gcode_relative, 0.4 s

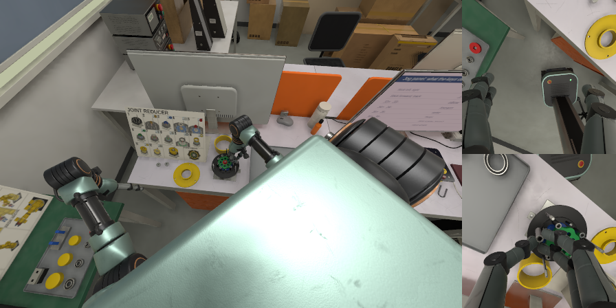R 405 -301 147, -3 7 -100, 12 99 7, 1, tips 0 -10 145, 12 12 147, -12 5 145. L 502 200 243, 0 0 -100, -16 -99 0, 126, tips 0 75 145, 12 -74 147, -12 -74 147. Base. Camera 107 -40 886, 39 -30 -87, -60 -80 0

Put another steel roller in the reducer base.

T1 G91 G1 X8.6 Y9.0 Z-6.4 A0.0 B0.2 C-0.9 S0.0
T2 G91 G1 X-0.2 Y0.1 Z0.1
